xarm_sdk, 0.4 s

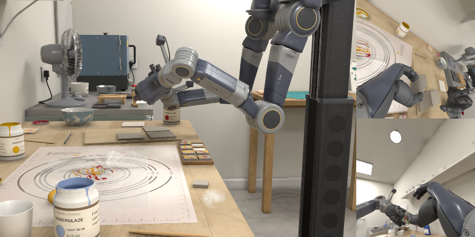R 481 -28 1098, -1 100 -2, 47 2 88, 49, tips 15 15 124, 24 79 125, 7 79 125, -10 40 66, -21 39 60. L 518 96 1069, -4 -95 -31, -90 -10 42, 33, tips 15 -23 124, 24 -72 125, 7 -72 125, -11 -42 56, -22 -42 51. Base. Camera 486 1407 1206, -5 -98 -17, -100 5 0
right.set_servo_cartesian([481.0, -27.7, 1097.8, 91.4, -28.3, 179.8])
right.set_gripper_position(433)
right.move_thumb(15.1, 15.0, 124.5)
right.move_index(23.8, 78.9, 125.2)
right.move_middle(6.7, 78.8, 125.3)
right.move_ring(-9.7, 40.2, 65.8)
right.move_little(-20.9, 39.5, 59.7)
left.set_servo_cartesian([517.7, 95.8, 1068.8, 126.0, -58.5, -34.0])
left.set_gripper_position(296)
left.move_thumb(14.9, -23.4, 123.9)
left.move_index(23.8, -72.0, 125.2)
left.move_middle(6.7, -71.6, 124.9)
left.move_ring(-10.5, -42.3, 55.9)
left.move_little(-22.0, -41.6, 50.6)
base.move(0.0, 0.0, 0.0)

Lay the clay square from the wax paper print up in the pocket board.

right.set_servo_cartesian([482.3, -9.5, 1099.5, 90.1, -28.5, 179.9])
right.set_gripper_position(431)
right.move_thumb(15.2, 15.2, 124.4)
right.move_index(23.7, 79.0, 125.2)
right.move_ring(-9.7, 40.4, 65.5)
right.move_little(-21.4, 39.5, 59.0)
left.set_servo_cartesian([487.0, 56.6, 1094.3, 95.7, -61.7, -5.6])
left.set_gripper_position(166)
left.move_thumb(16.1, -36.8, 120.8)
left.move_index(23.0, -64.5, 123.8)
left.move_middle(6.4, -65.5, 123.3)
left.move_ring(-10.8, -42.5, 55.6)
left.move_little(-21.6, -41.6, 50.5)
base.move(-0.1, 0.1, 0.0)
